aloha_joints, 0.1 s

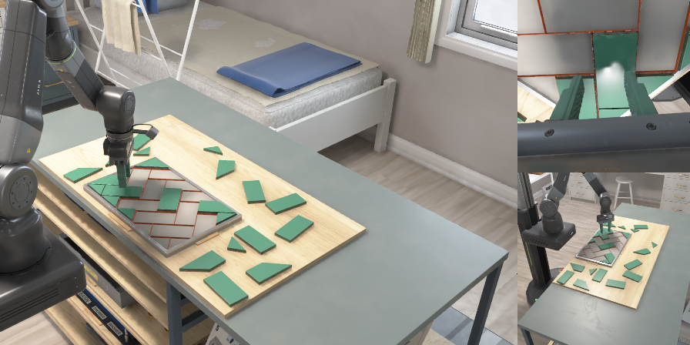R joints -26 35 111 0 34 68, 419 102 66, 0 0 -100, -67 -74 0, 45. Torso joints 457. Base. Camera -312 -1179 970, 59 62 -52, 73 -68 3
[-0.454, 0.618, 1.935, -0.004, 0.588, 1.194, 0.41, 0.457, 0.000, 0.000, 0.000]

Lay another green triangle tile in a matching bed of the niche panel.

[-0.544, 0.646, 1.829, -0.003, 0.667, 1.117, 0.41, 0.457, 0.000, 0.000, 0.000]
